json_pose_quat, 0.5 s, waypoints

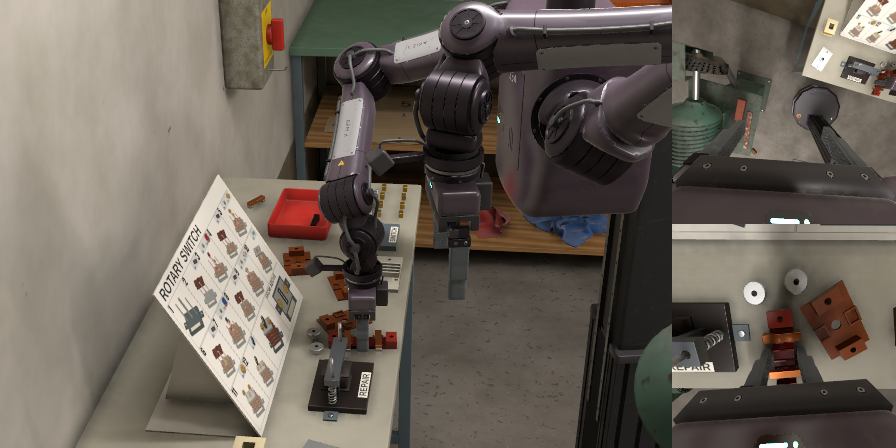R 356 -86 15, 0 0 -100, -9 -100 0, 36. L 285 387 446, 0 0 -100, 0 -100 0, 110. Base. Camera 467 1434 1068, -4 -88 -47, -100 5 -2
{"right": {"position": [0.356, -0.086, 0.015], "rotation": [0.000, -0.999, 0.047, 0.000], "gripper": 0.036}, "left": {"position": [0.285, 0.387, 0.446], "rotation": [0.001, 1.000, 0.000, -0.001], "gripper": 0.110}, "base": [0.000, 0.000, 0.000]}

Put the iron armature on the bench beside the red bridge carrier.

{"right": {"position": [0.355, -0.085, 0.031], "rotation": [0.000, -0.999, 0.046, -0.002], "gripper": 0.044}}
